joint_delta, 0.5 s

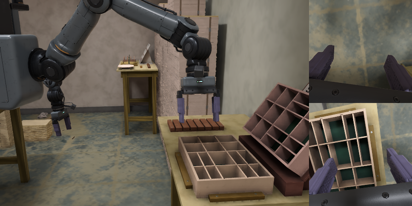R joints 19 142 -92 83 -44 43 34, -105 -801 1039, -24 -9 -97, -32 95 -1, 94. L joints 84 15 -108 103 -64 -10 -94, 390 -5 747, 1 -14 -99, -100 -1 -1, 94. Torso joints 325. Base. Camera -871 -855 1291, 94 23 -26, 24 -97 -1

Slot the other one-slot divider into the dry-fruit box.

R495507504500496509497500 B500500500
